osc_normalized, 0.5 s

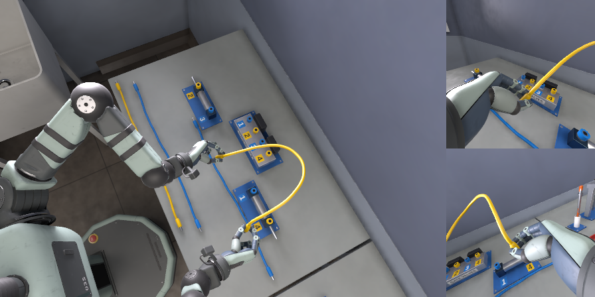R 558 -90 194, 58 70 -43, 76 -65 -4, 8, tips 13 29 105, 20 49 106, 5 49 106, -9 36 46. L 585 146 136, 70 -43 -58, -54 -84 -3, 8, tips 13 -28 105, 19 -48 106, 5 -49 105, -9 -36 47. Base. Camera 447 -77 1009, 17 26 -95, 91 -42 5

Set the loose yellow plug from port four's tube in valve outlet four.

[0.318, -0.083, -0.230, 0.109, -0.145, -0.105, 1.00, 0.000, 0.000, 0.000, 0.000, 0.000, 0.000, 0.000, 0.000, 0.000, 0.000, 0.000, 0.000, 0.590, -0.235, -0.001, -0.201, -0.294, 0.139, 1.00, 0.000, 0.000, 0.000, 0.000, 0.000, 0.000, 0.000, 0.000, 0.000, 0.000, 0.000, 0.000, 0.000, 0.000, 0.000]
